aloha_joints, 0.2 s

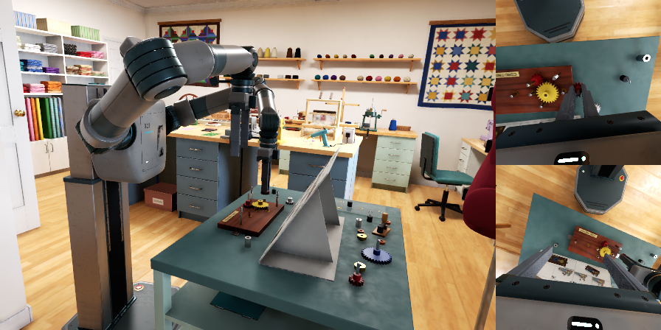R joints 121 39 -92 113 -61 96 -105, 495 -168 266, 0 0 -100, 0 100 0, 128. L joints 114 23 -117 108 -74 68 -112, 555 77 66, 0 0 -100, 15 99 0, 17. Torso joints 620. Base. Camera 677 -1084 442, -16 96 -24, 98 18 4
[1.982, 0.396, -2.034, 1.885, -1.283, 1.192, -1.948, 0.13, 2.105, 0.674, -1.609, 1.964, -1.073, 1.682, -1.832, 1.00, 0.620, 0.000, 0.000, 0.000]

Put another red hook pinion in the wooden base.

[1.978, 0.327, -2.004, 1.834, -1.260, 1.199, -1.989, 0.00, 2.105, 0.674, -1.609, 1.964, -1.073, 1.681, -1.832, 1.00, 0.620, 0.000, 0.000, 0.000]
